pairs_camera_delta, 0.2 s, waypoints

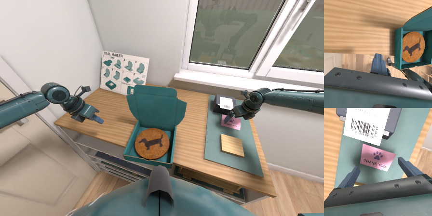R 419 63 668, 3 54 84, 98 -17 8, 110. L -292 61 554, 29 53 80, 89 16 -43, 0. Base. Camera 1420, 0 -73 -68

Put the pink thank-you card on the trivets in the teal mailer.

R: position x=-2 y=+1 z=+2 rotation rx=+1.9 ry=+5.6 rz=+7.3 | base forward=+0 left=+0 turn_left=+0.0
